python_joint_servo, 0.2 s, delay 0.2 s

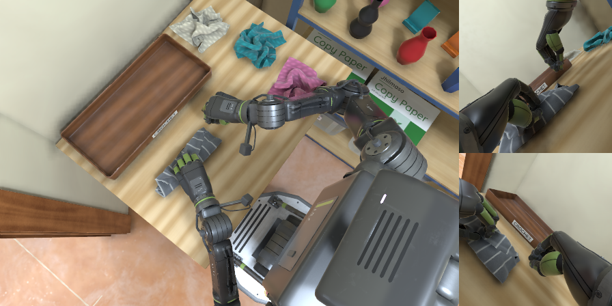R joints 27 41 -37 133 19 -78 42, 453 -139 70, 27 7 -96, 93 24 28, 0, tips 14 43 124, 22 52 126, 4 50 125, -13 50 122, -28 53 109. L joints 2 15 -39 127 -10 -47 21, 427 -10 39, 54 -28 -79, -69 38 -61, 8, tips 16 -38 122, 21 -60 124, 4 -60 124, -13 -59 121, -28 -60 110. Torso joints 381. Base. Camera 227 96 933, 14 -21 -97, -81 -59 1
right.servo_j([0.468, 0.715, -0.654, 2.314, 0.339, -1.356, 0.727])
right.gripper.move(0.000)
right.move_thumb(0.014, 0.043, 0.124)
right.move_index(0.022, 0.052, 0.126)
right.move_middle(0.004, 0.050, 0.125)
right.move_ring(-0.013, 0.050, 0.122)
right.move_little(-0.028, 0.053, 0.109)
left.servo_j([0.033, 0.260, -0.673, 2.212, -0.170, -0.812, 0.374])
left.gripper.move(0.008)
left.move_thumb(0.016, -0.038, 0.122)
left.move_index(0.021, -0.060, 0.124)
left.move_middle(0.004, -0.060, 0.124)
left.move_ring(-0.013, -0.059, 0.121)
left.move_little(-0.028, -0.060, 0.110)
torso.move(0.381)
base.move(0.000, 0.000, 0.000)

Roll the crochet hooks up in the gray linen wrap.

right.move_thumb(0.015, 0.047, 0.123)
right.move_index(0.021, 0.049, 0.125)
right.move_middle(0.004, 0.049, 0.125)
left.servo_j([0.090, 0.249, -0.681, 2.229, -0.110, -0.952, 0.354])
left.gripper.move(0.000)
left.move_thumb(0.017, -0.044, 0.120)
left.move_index(0.021, -0.056, 0.123)
left.move_middle(0.004, -0.057, 0.124)
left.move_ring(-0.013, -0.056, 0.121)
left.move_little(-0.028, -0.059, 0.110)
